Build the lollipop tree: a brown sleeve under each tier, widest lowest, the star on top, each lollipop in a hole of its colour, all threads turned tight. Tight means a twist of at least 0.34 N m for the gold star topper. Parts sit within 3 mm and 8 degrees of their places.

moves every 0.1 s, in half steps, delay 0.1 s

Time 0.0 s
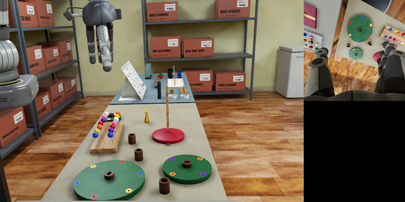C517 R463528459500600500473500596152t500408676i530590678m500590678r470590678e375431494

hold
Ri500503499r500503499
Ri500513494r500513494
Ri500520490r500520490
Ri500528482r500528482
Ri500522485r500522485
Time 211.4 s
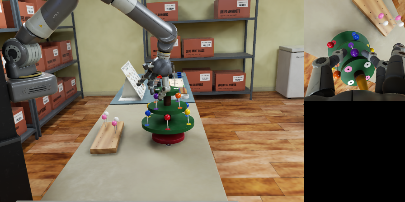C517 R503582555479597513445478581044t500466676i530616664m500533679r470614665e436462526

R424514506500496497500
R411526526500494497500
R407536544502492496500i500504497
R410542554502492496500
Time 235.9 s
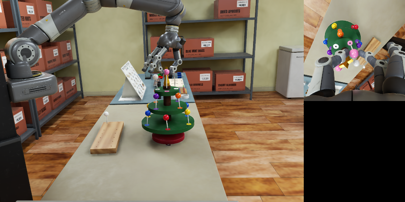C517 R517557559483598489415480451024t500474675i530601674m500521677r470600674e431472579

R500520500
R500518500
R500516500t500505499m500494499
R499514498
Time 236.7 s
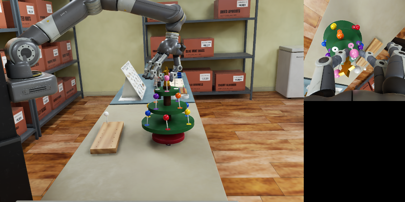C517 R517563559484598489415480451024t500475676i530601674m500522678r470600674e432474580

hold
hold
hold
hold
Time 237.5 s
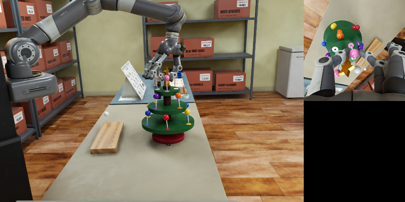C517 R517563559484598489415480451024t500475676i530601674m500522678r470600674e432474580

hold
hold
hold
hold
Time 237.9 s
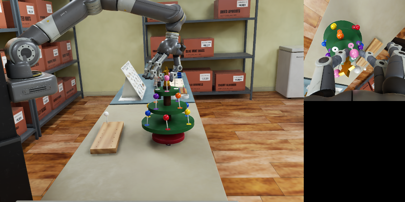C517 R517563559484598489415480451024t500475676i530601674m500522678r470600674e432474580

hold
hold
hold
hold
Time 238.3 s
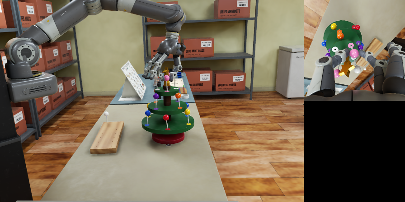C517 R517563559484598489415480451024t500475676i530601674m500522678r470600674e432474580

hold
hold
hold
R500500497504500499500t500503499m500495498
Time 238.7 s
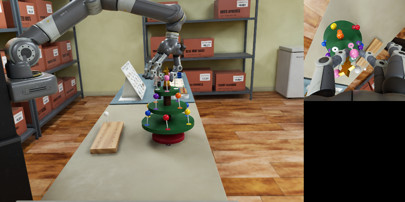C517 R517563559484598489415480451024t500475676i530601674m500522678r470600674e432474580

R499502493509500498500t500501500m500498500
R498500491510500500500t500499500m500501500
R501500494507500499500t500498500m500502500
R502502499504500499500t500497500m500503500
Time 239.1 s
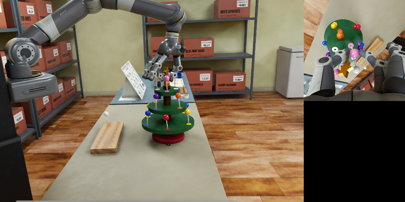C517 R517563558484599494415483450026t500474676i530601674m500523679r470600674e433473578

R500500500t500496500m500504500
R500488500t500491500i500511494m500510500r500511493
R502478499i500516490r500516490
R500476490i500516489r500516489
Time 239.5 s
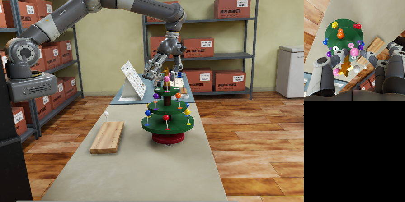C517 R517562558485599495415484450038t500468676i530606671m500529679r470605671e433472577

R493474478i500513490r500514489
R473464458500494500500t500499500i500510492r500510492
R446460446498488501500
R413478463498486501500i500504497r500504497
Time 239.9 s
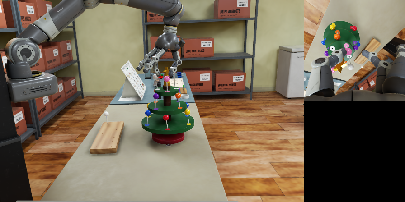C517 R513555551485599495417484447046t500464676i530622659m500534678r470622659e430467575

R390508492498484501500
R385532521498482501500
R390544537497480500500
R396554548496480501500
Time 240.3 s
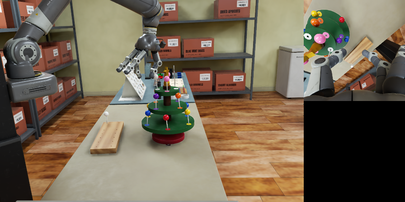C517 R490558550486599493424485437046t500464676i530625657m500534678r470625657e413453576

R401558559497482502500
R411560564497482502500
R416560568498482501500
R418562571498482501500
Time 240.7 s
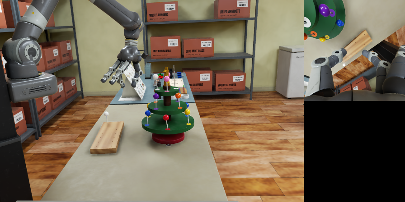C517 R468571563487599489434483427046t500464676i530625657m500534678r470625657e398447581

R422564576498482501500e465502527
R427564579498482501500
R433564580500482500500
R435566583500482500500
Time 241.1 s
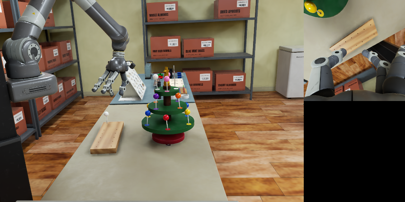C517 R451586580489598485445482418046t500464676i530625657m500534678r470625657e389448587

R436566585500482500500
R443568587500482500500
R448568586500482500500
R454566581500484500500
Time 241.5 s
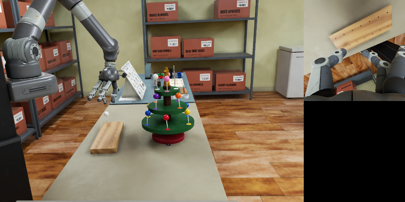C517 R438601599491598483457481412046t500464676i530625657m500534678r470625657e384455599

R461560573502486499500
R475546550502488499500
R488530527
R497514510502498499500
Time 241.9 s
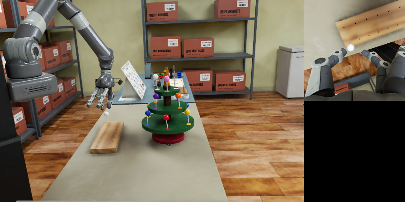C517 R430613613493598481466480408046t500464676i530625657m500534678r470625657e379465609

R500504503
hold
hold
hold
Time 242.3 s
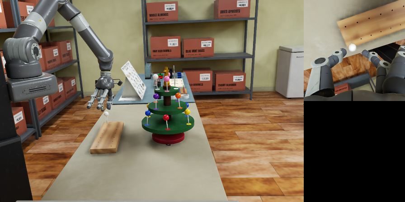C517 R430614614494598482467481408046t500464676i530625657m500534678r470625657e379466610

hold
R502510499t500504500m500495500
R502522499t500505500m500494500
R502534499t500505500
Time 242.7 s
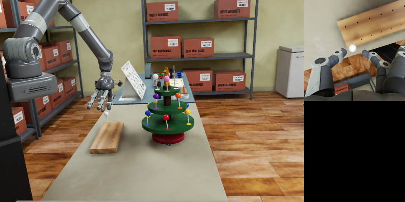C517 R430616614494598482467481408043t500466676i530625657m500532678r470625657e380467611

R502538499t500505500m500494500
R500530500t500505500m500494500
R501518502t500505500m500494500
R500508500t500505500m500494500
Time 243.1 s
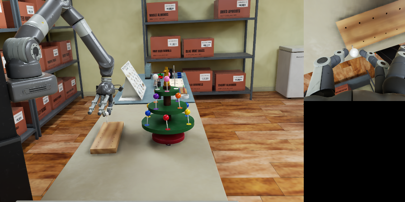C517 R430623614494598482467481408030t500471676i530625657m500525678r470625657e382472614

Rt500505500m500494500
R500500500t500501500m500498499
R500496500t500502499i500499501m500494498r500499501
R500478500t500504498i500495504m500492496r500495505
R503456500i500492507m500492497r500491507
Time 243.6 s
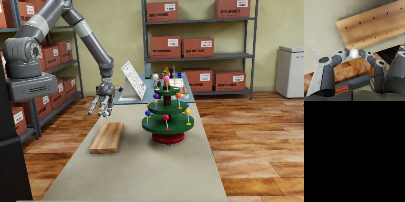C517 R430623614494598482467481408025t500474676i530624657m500522678r470625657e383472614

R515438493t500506499i500492507r500491507
R532426486500498500500i500492506r500492506
R551414478r500492506
R564406471i500495504r500492505
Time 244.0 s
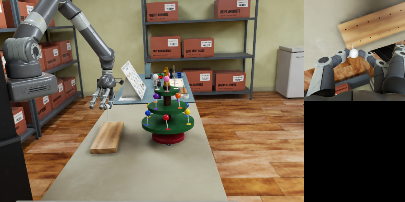C517 R434610612494598482467482407023t500474676i530616665m500521678r470615665e380464608

R570402469500498500500t500505498i500494504r500492505e518454448
R570404469
R573404467500498500500i500498501r500494503
R572406469i500498501
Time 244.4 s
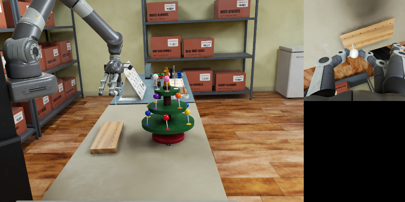C517 R449589606495598483468482407023t500475676i530608670m500521678r470606671e383453597

R574408468500498500500i500497501r500495502
R577410466
R577410466500498500500i500496502
R580412466i500495502
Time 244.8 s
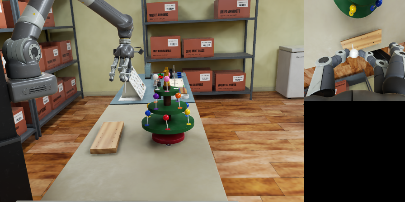C517 R465568598495599484469483406023t500475676i530605671m500521678r470600673e387448588

R580414466500498500500
R581414465500496500500
R585418462
R587422463500498500500
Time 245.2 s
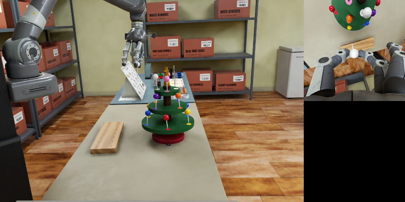C517 R483548591495599484471483406023t500475676i530600673m500521678r470600673e395447583

R592428462
R595434459502498499500
R601446457
R603464456502498499500
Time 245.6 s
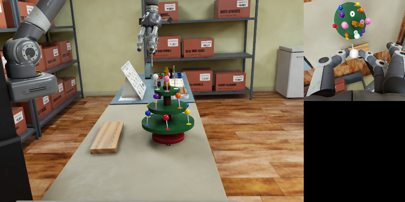C517 R503531582496599484472484405023t500475676i530600673m500521678r470600673e409452580

R601508457
R589552461502496499500
R559584475
R530594490
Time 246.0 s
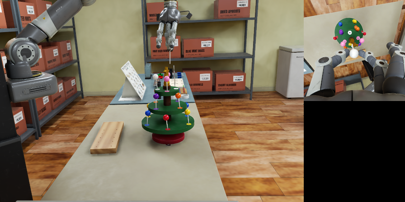C517 R524531572496599485474484405023t500475676i530600673m500521678r470600673e429466575

R512574499
R503548500
R500524500
R500508503
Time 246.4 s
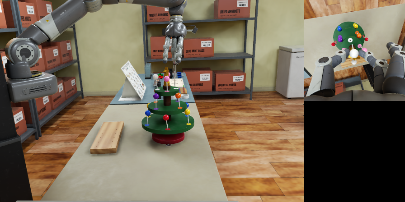C517 R529547570496599485475484405023t500475676i530600673m500521678r470600673e433471576

hold
hold
hold
hold
